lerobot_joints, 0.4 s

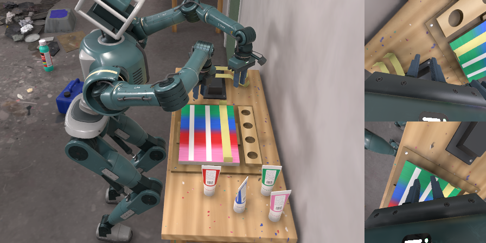R joints 119 34 -101 112 -62 82 -57, 373 -82 94, -4 10 -99, 75 66 4, 26. L joints 115 3 -111 59 -58 87 2, 537 4 95, -1 -2 -100, -74 -67 2, 26. Torso joints 258. Base. Camera 345 -1282 957, -2 77 -64, 100 4 1
{"right_j1.pos": 118.7, "right_j2.pos": 34.4, "right_j3.pos": -100.6, "right_j4.pos": 112.2, "right_j5.pos": -62.2, "right_j6.pos": 82.1, "right_j7.pos": -57.0, "right_grip.pos": 24, "left_j1.pos": 114.6, "left_j2.pos": 3.5, "left_j3.pos": -110.6, "left_j4.pos": 59.3, "left_j5.pos": -58.4, "left_j6.pos": 87.1, "left_j7.pos": 2.4, "left_grip.pos": 24, "t1.pos": 257.8, "forward.pos": 0.0, "left.pos": 0.0, "turn_left.pos": 0.0}

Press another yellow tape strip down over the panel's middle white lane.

{"right_j1.pos": 122.0, "right_j2.pos": 21.6, "right_j3.pos": -100.2, "right_j4.pos": 113.1, "right_j5.pos": -60.9, "right_j6.pos": 72.0, "right_j7.pos": -27.7, "right_grip.pos": 24, "left_j1.pos": 112.6, "left_j2.pos": 8.2, "left_j3.pos": -109.7, "left_j4.pos": 56.4, "left_j5.pos": -61.1, "left_j6.pos": 90.0, "left_j7.pos": -21.3, "left_grip.pos": 24, "t1.pos": 258.0, "forward.pos": -0.1, "left.pos": -0.1, "turn_left.pos": 0.0}
